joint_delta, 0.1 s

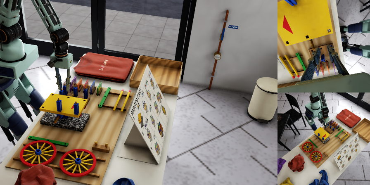R joints 11 15 -9 128 3 37 68, 376 -123 139, 1 -1 -100, -100 1 -1, 30. Torso joints 363. Base. Camera 955 -1403 1070, -12 81 -57, 98 19 7

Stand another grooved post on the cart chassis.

R479484506558501460523500 B500500500
